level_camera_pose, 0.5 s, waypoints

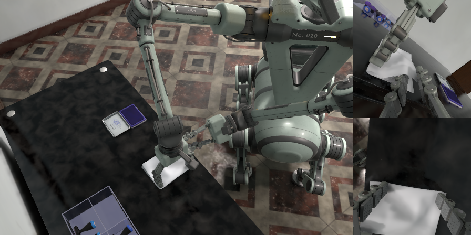R -58 910 512, 0 100 0, -82 1 -58, 98. L -36 889 607, -93 15 -33, -32 -80 51, 18. Camera 920, -4 77 63, 100 6 0
R485727378500600500418501442098 L491722402407515467468420551018

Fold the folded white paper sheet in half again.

R485722379500600500418500443098 L505719407407515466470416546018
